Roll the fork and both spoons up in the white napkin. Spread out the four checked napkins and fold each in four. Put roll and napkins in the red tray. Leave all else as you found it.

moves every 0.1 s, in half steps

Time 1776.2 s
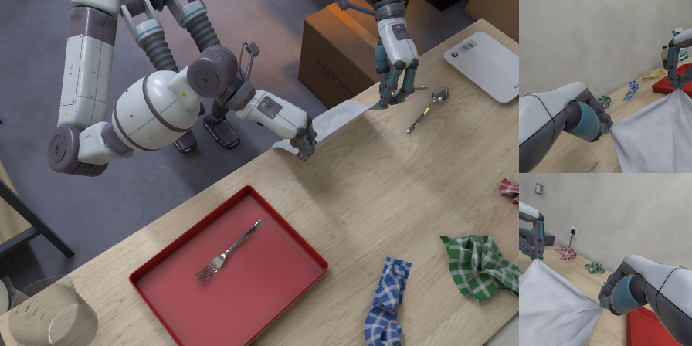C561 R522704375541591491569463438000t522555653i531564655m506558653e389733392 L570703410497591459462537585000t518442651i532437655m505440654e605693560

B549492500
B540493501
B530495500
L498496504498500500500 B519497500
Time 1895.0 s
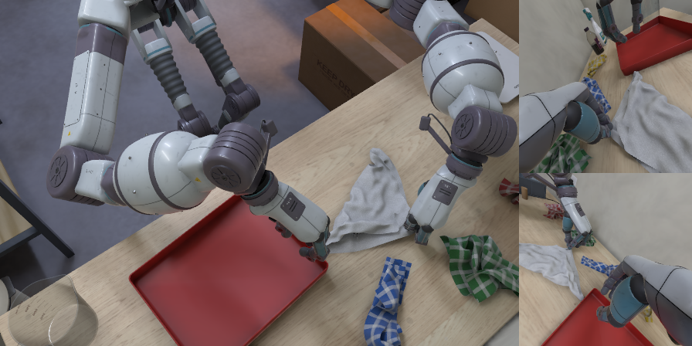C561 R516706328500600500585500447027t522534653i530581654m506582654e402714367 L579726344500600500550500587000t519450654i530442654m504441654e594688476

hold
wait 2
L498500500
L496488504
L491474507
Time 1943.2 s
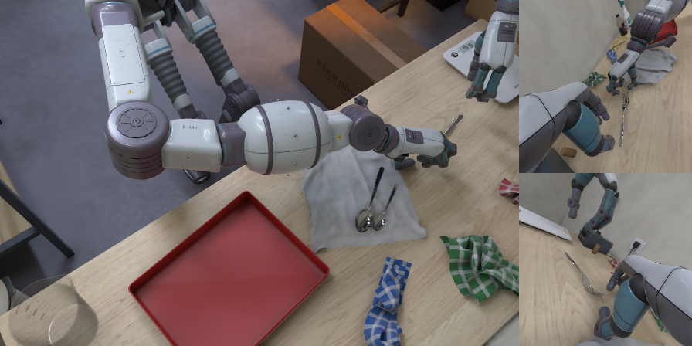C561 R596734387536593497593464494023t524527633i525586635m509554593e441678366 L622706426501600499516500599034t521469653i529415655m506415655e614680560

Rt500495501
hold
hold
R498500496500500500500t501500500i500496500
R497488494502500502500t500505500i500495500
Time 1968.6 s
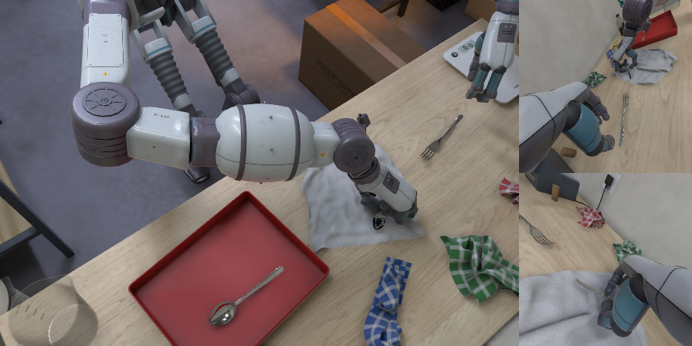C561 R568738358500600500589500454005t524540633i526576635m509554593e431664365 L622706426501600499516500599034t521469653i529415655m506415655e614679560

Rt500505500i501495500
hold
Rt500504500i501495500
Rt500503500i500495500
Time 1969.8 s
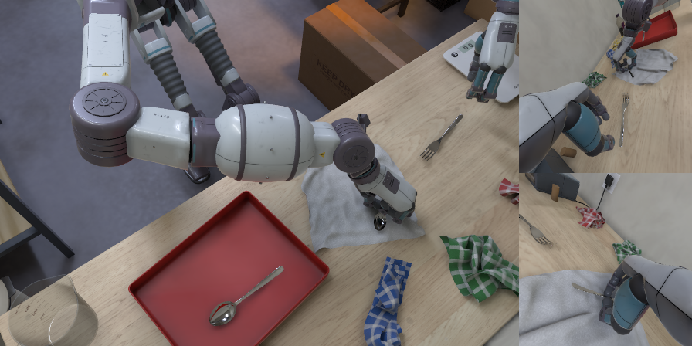C561 R568738358500600500589500454000t524547633i528568635m509554586e431664365 L622706426501600499516500599034t521469653i529415655m506415655e614679560

Rm500500496
hold
Rm500500496
hold
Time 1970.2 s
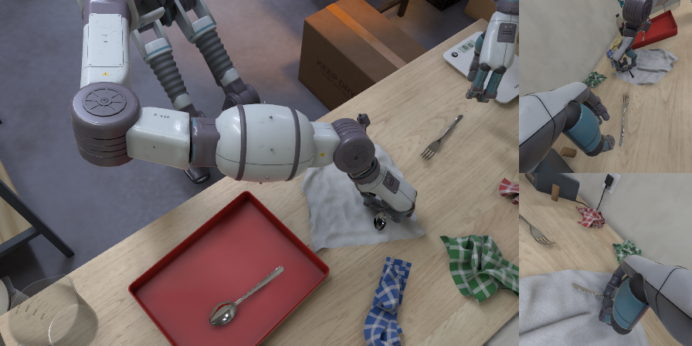C561 R568738358500600500589500454000t524547633i528568635m509554581e431664365 L622706426501600499516500599034t521469653i529415655m506415655e614679560

hold
Rm500501498
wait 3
R500496500
R500490500
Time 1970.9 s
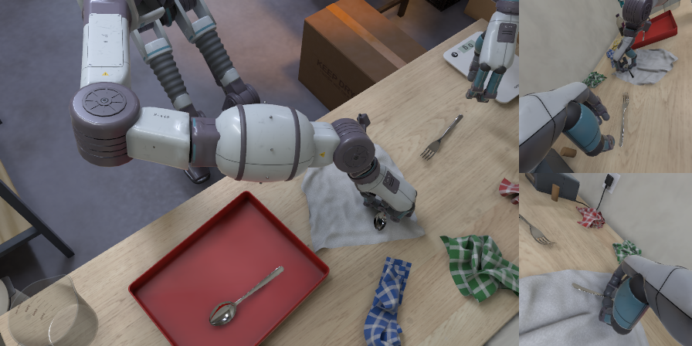C561 R568737358500600500589500454000t524547633i528568635m509555579e431664365 L622706426501600500516500599034t521469653i529415655m506415655e614679560

R500486500e498486502
R500482500
R500480500
R500480500
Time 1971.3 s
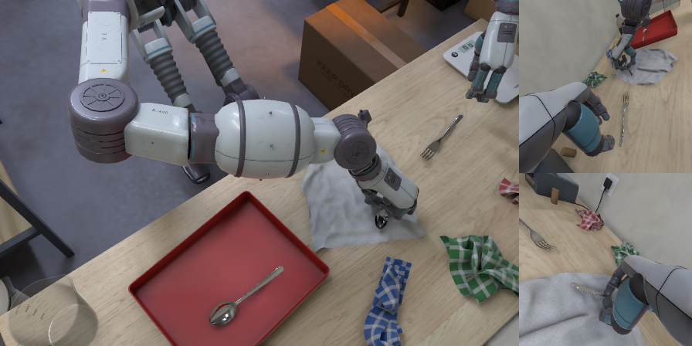C561 R568734358500600500589500454000t524547633i528568635m509555579e430661365 L622706426501600499516500599034t521469653i529415655m506415655e614679560

R500482500
R500482500
R500484500
R500488500
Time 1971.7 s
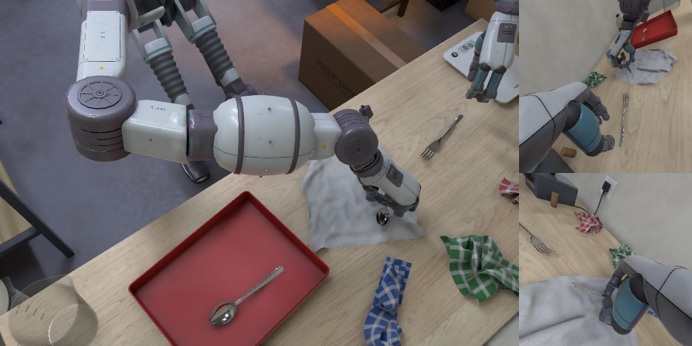C561 R568730358500600500589500454000t524547633i528568635m509555579e430660365 L622706426501600499516500599034t521469653i529415655m506415655e614679560

hold
hold
hold
R496490498
R490480497
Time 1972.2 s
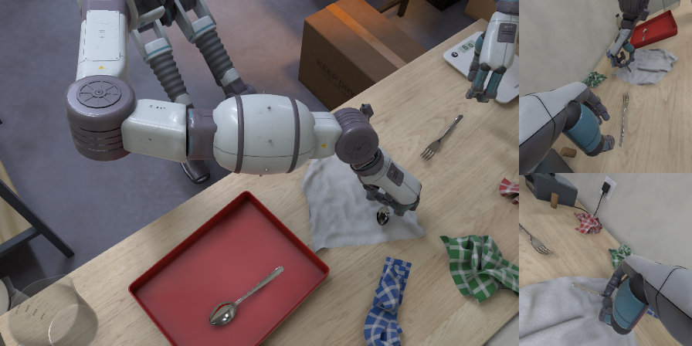C561 R567729358500600500589500454000t524547633i528568635m509555579e430659365 L622706426501600500516500599034t521469653i529415655m506415655e614679560

R484472497500502500500
R480470496500504500500e484478502
R478474494500504500500
R475480492500504502500
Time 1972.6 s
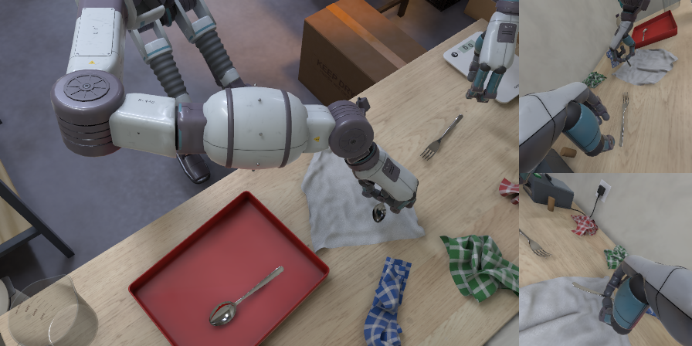C561 R564724357500600500588500453000t524547633i528568635m509555579e426656365 L622706426501600499516500599034t521469653i529415655m506415655e614679560

R467486489500506502500
R461488486500506500500
R453492484502506500500
R448492479502508500500e454494498
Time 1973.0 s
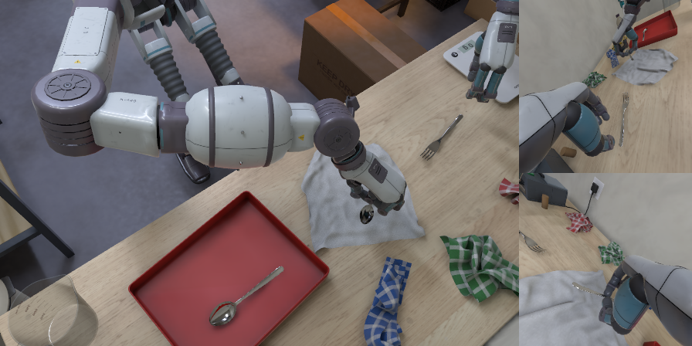C561 R556721354500600500586500449000t524547633i528568635m509555579e418655364 L622706426501600499516500599034t521469653i529415655m506415655e614679560

R442492478500508500500e446492499
R436492476500510502500e438492500
R430494473500510502500e434494502
R426496471500510502500e436500502
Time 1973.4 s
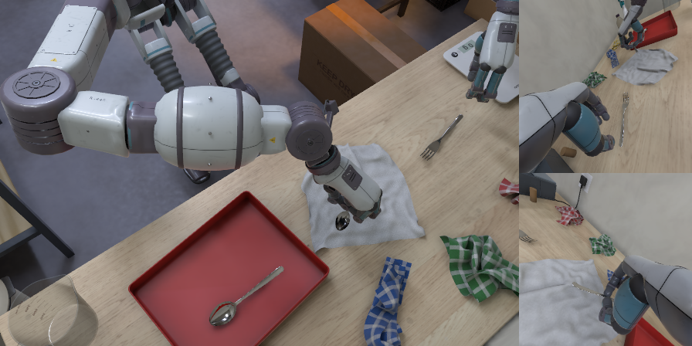C561 R542719349500600500582500443000t524547633i528568635m509555579e406654365 L622706426501600499516500599034t521469653i529415655m506415655e614679560

R426496471500510500500e433502504
R426494471500512500500e433502506
R424498473500512502500e435502508
R426496473500512502500e435502510
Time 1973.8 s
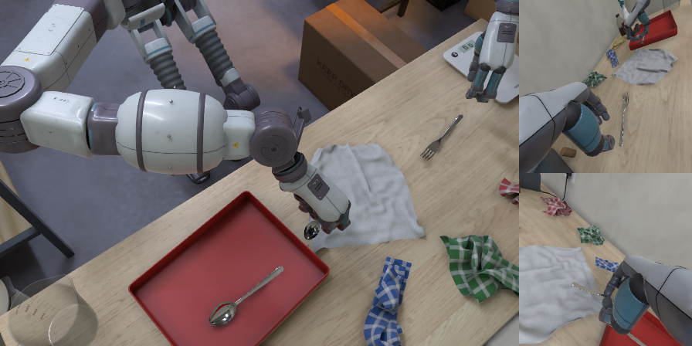C561 R526718343500600500577500436000t524547633i528568635m509555579e391654366 L622706426501600499516500599034t521469653i529415655m506415655e614679560

R430498475502510500500e437508510
R432500476502512500500e443508511
R430500477500512502500e443508513
R428502477500514502500e440510514
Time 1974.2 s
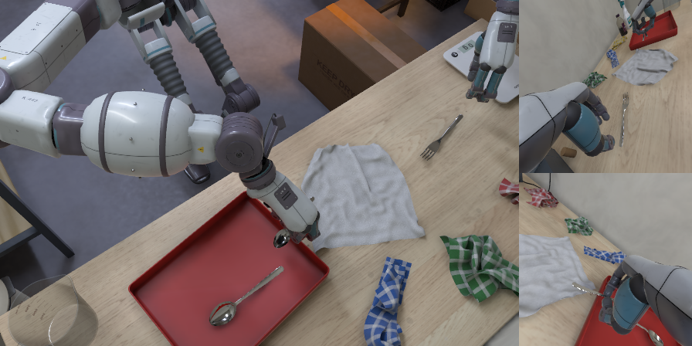C561 R513718339500600500572500431000t524547633i528568635m509555579e378656368 L622706426501600499516500599034t521469653i529415655m506415655e614679560

R424504477500514502500e436508518
R424504475500516500500e436508520
R424506477500516500500e440512520
R426506477500514502500
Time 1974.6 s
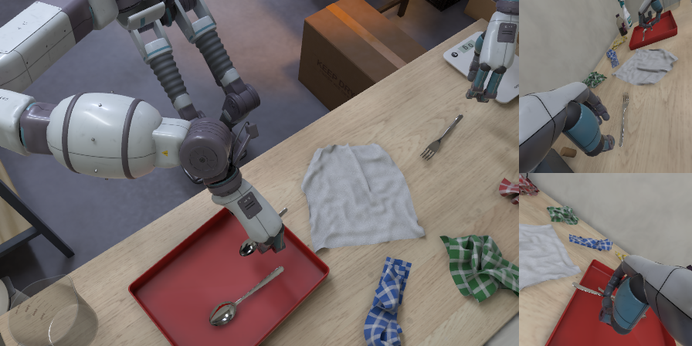C561 R495719333500600500563500422000t524547633i528568635m509555579e364659372 L622706426501600499516500599034t521469653i529415655m506415655e614679560

R431508481500512502500
R439510484500512502500
R451510485
R463512488500504500500
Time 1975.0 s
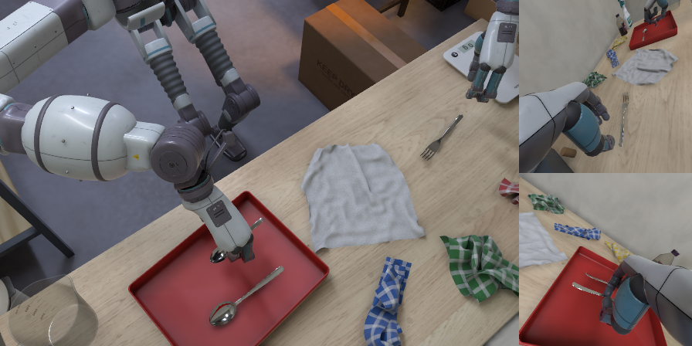C561 R483721330500600500557500418000t524547633i528568635m509555579e354662376 L622706426501600499516500599034t521469653i529415655m506415655e614679560

R474520494
R480530496e487506507
R486534497
R490534497
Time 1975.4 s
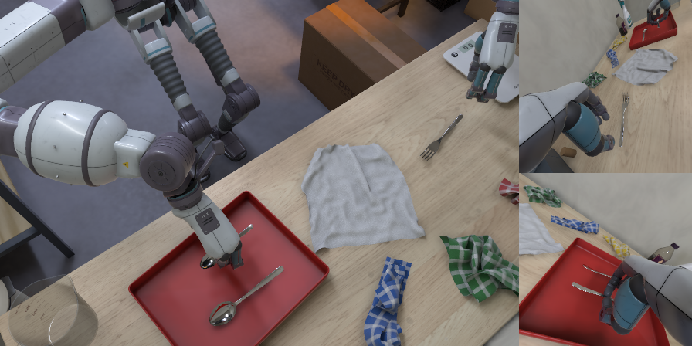C561 R478727329500600500556500417000t524547633i528568635m509555579e351664378 L622706426501600499516500599034t521469653i529415655m506415655e614679560

R494532497
R498528500
R500524500
R500522500
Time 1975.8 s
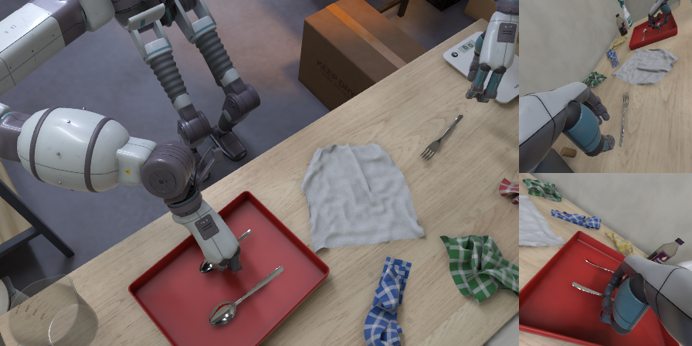C561 R477733328500600500556500417000t524547633i528568635m509555579e350667378 L622706426501600499516500599034t521469653i529415655m506415655e614679560

R500520500
R500518500
R500512500
R500508500
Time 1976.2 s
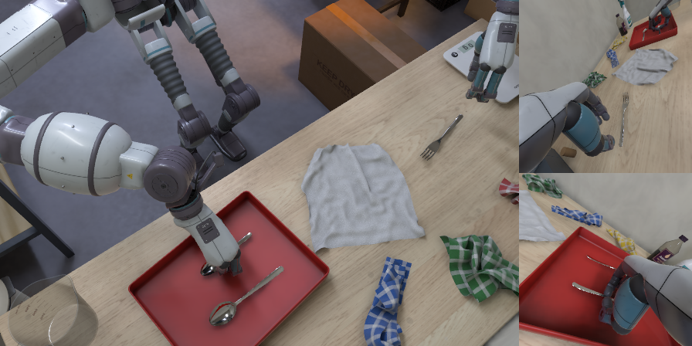C561 R477736328500600500556500417000t524547633i528568635m509555579e350668378 L622706426501600500516500599034t521469653i529415655m506415655e614679560

R500504500
hold
hold
Rt500503499i500497499m500501500
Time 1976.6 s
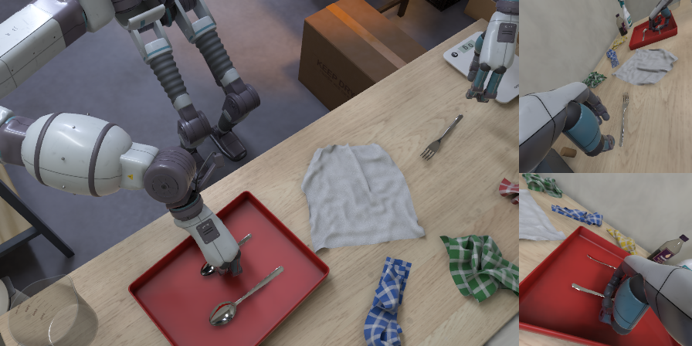C561 R477737328500600500556500417000t524547633i528568635m509555579e350668378 L622706426501600499516500599034t521469653i529415655m506415655e614679560

Rt500501500i500499500
Rt500499500i500501500m500499500
Rm500499500
Ri500501499
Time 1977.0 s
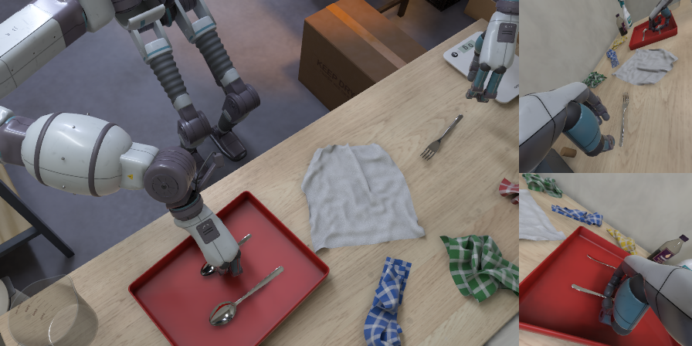C561 R477737328500600500556500417000t524545633i527569635m509555579e350668378 L622706426501600499516500599034t521469653i529415655m506415655e614679560

Rt500499500
Rt500497500i499503500
Rt500493500i499507500m500500504
Rt500495500m500500507
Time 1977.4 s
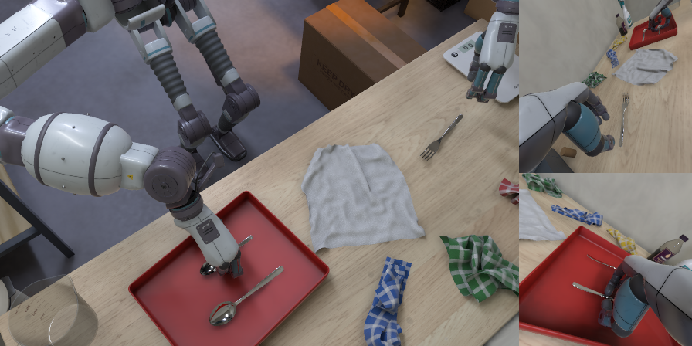C561 R477737328500600500556500417003t524541633i527574635m509554581e350668378 L622706426501600499516500599034t521469653i529415655m506415655e614679560

Rt500498500m500500507
Rm500500508
Rm500500507
hold
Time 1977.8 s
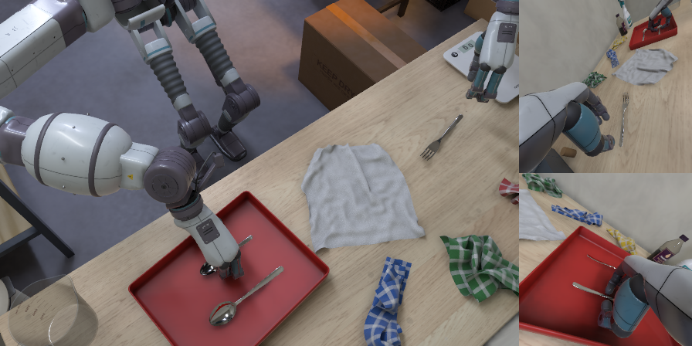C561 R477737328500600500556500417005t524540633i526576635m509554590e350668378 L622706426501600499516500599034t521469653i529415655m506415655e614679560

hold
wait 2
R500492500 L500500498
R500484500 L499500494500502500500
R500476500m500500501 L499500488
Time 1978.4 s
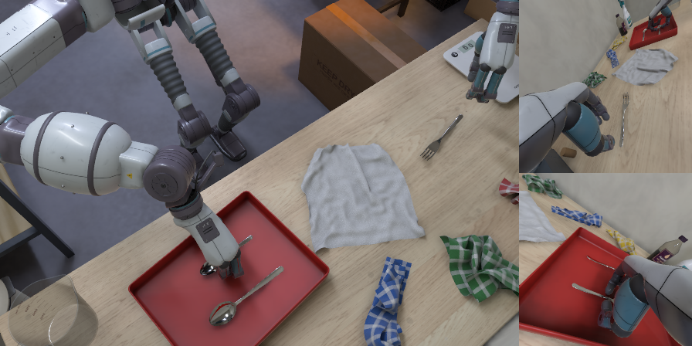C561 R477735328500600500556500417005t524540633i526576635m509554592e350668378 L622706426501600499516500599034t521469653i529415655m506415655e614679560

R500472500e500488502 L498500484500504502500
R500468500e500486502 L498500480
R500466500e500488502 L496500478502504500500
R500466500e504490500 L496500476502506500500
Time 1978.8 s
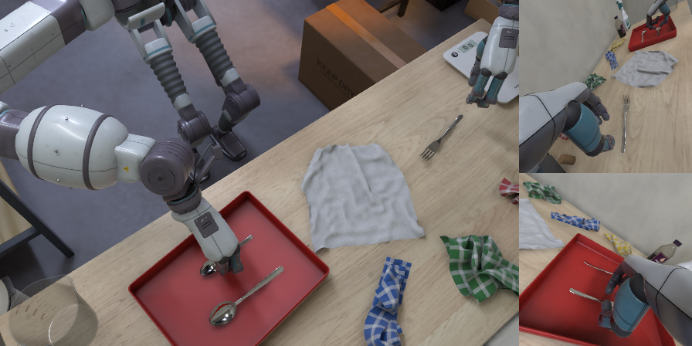C561 R477729329500600500556500417005t524540633i526576635m509554593e350665378 L622706422500600500519500598034t521469653i529415655m506415655e614679555

R504468498e502488500 L493502469500506500500
R520468500500494500500 L488502457500508500500
R536466501500488500500 L483504444500510500500
R550466501502484500500 L478506432500512500500
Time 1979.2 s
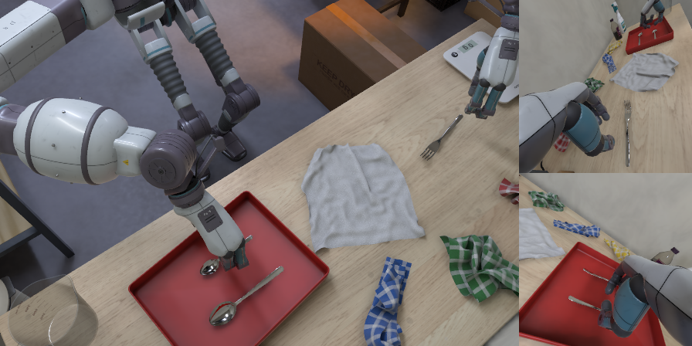C561 R481722329500600500560500420005t524540633i526576635m509554593e353663377 L619706413500600500525500597034t521469653i529415655m506415655e615680546

R556468499500482500500 L477508427500512500500e499498430
R552474501500484500500 L478506436498510498500
R540480502500486500500 L483504450498508498500
R522488502 L490504475
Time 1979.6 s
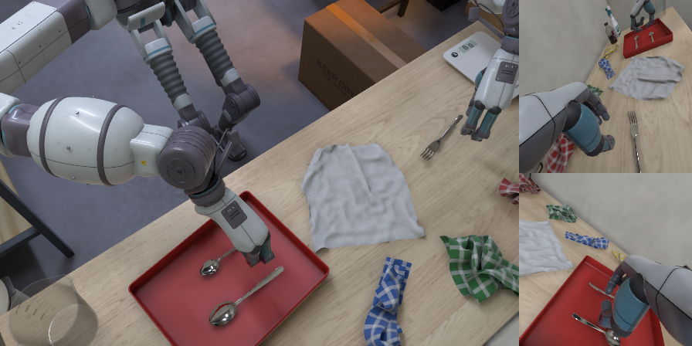C561 R491716329499600500569501427005t524540633i526576635m509554593e361659374 L615708400500600500532500595034t521469653i529415655m506415655e614679532

L497502492
hold
R500500502
Ri500500501
